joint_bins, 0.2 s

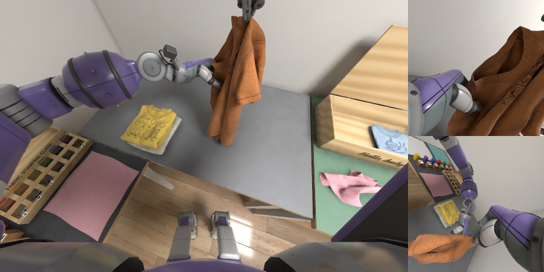R joints -11 135 52 114 135 -43 -42, 436 -81 462, 34 -3 -94, 9 100 0, 0, tips 12 45 124, 22 50 126, 3 47 124, -13 47 122. L joints 84 41 -79 103 100 -24 39, 468 -69 267, -36 -81 -47, -91 41 0, 0, tips 15 -36 125, 21 -51 126, 3 -50 126, -12 -47 121. Torso joints 479. Base. Head 0 62. Camera 126 0 570, 47 0 -88, 0 -100 0

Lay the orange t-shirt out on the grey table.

128 128 128 128 128 128 128 1 128 128 128 128 128 128 128 128 128 128 128 128 128 128 128 128 128 128 128 0 128 128 128 128 128 128 128 128 128 128 128 128 128 128 128 128 128 128
